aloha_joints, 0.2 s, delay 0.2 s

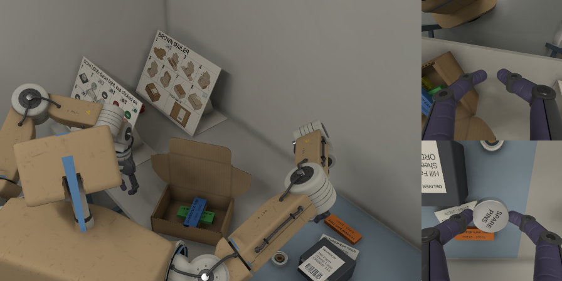R joints 123 37 -132 64 -81 31 53, 465 -445 940, 0 0 -100, 55 84 0, 42, tips 0 -31 146, 0 27 146. L joints 124 9 -113 99 -68 27 69, 385 118 930, 0 0 -100, 33 94 0, 12, tips 0 15 146, 0 -14 147. Torso joints 429. Base. Camera -477 -459 1983, 72 25 -65, 32 -95 0
[2.156, 0.158, -1.972, 1.727, -1.185, 0.480, 1.212, 0.10, 0.000, 0.015, 0.146, 0.000, -0.014, 0.147, 2.148, 0.646, -2.309, 1.110, -1.409, 0.548, 0.931, 0.33, 0.000, -0.031, 0.146, 0.000, 0.027, 0.146, 0.429, 0.000, 0.000, 0.000]

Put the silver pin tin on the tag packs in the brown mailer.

[2.159, 0.159, -1.970, 1.727, -1.187, 0.483, 1.212, 0.10, 0.000, 0.016, 0.146, 0.000, -0.014, 0.146, 2.229, 0.704, -2.238, 1.522, -1.353, 0.464, 1.184, 0.21, 0.000, -0.018, 0.143, 0.000, 0.009, 0.141, 0.428, 0.000, 0.000, 0.000]
